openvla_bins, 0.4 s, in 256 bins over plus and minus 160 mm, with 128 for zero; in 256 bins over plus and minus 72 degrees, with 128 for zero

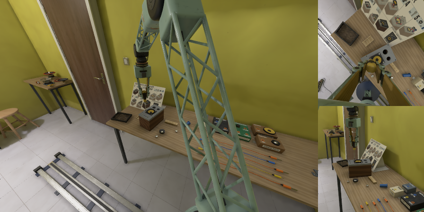R -123 -92 902, 0 85 53, 96 -16 25, 30. Base. Head -24 32. Camera 722, 0 -84 -54

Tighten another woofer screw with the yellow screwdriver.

126 129 127 128 75 95 32 128 128 128 128 128
